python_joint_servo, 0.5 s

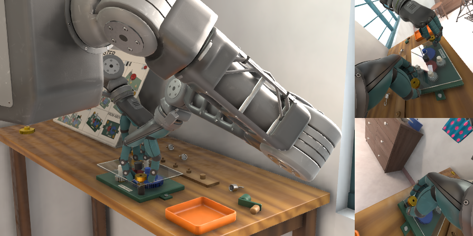R joints 40 35 -67 113 72 -66 -39, 349 3 858, 0 0 -100, -21 98 0, 33, tips 16 23 124, 24 71 126, 6 71 125, -10 40 66. L joints 76 46 -100 95 110 -47 -59, 486 125 859, 0 2 -100, 4 100 2, 32, tips 15 -23 124, 24 -71 125, 6 -70 125, -10 -40 66. Torso joints 371. Base. Camera -546 -700 1278, 80 54 -24, 56 -83 -1
right.servo_j([0.694, 0.612, -1.166, 1.974, 1.263, -1.155, -0.672])
right.gripper.move(0.033)
right.move_thumb(0.016, 0.023, 0.124)
right.move_index(0.024, 0.071, 0.126)
right.move_middle(0.006, 0.071, 0.125)
right.move_ring(-0.010, 0.040, 0.066)
left.servo_j([1.322, 0.810, -1.748, 1.652, 1.920, -0.823, -1.021])
left.gripper.move(0.032)
left.move_thumb(0.015, -0.023, 0.124)
left.move_index(0.024, -0.071, 0.125)
left.move_middle(0.006, -0.070, 0.125)
left.move_ring(-0.010, -0.040, 0.066)
torso.move(0.371)
base.move(0.000, 0.000, 0.000)

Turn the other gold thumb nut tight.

right.servo_j([0.836, 0.454, -1.237, 1.741, 1.548, -1.454, -1.282])
right.move_thumb(0.015, 0.023, 0.124)
right.move_index(0.024, 0.072, 0.126)
right.move_middle(0.006, 0.070, 0.125)
right.move_ring(-0.010, 0.040, 0.065)
left.servo_j([1.379, 0.909, -1.868, 1.902, 1.205, -0.560, 0.146])
left.move_thumb(0.015, -0.024, 0.124)
left.move_index(0.024, -0.070, 0.125)
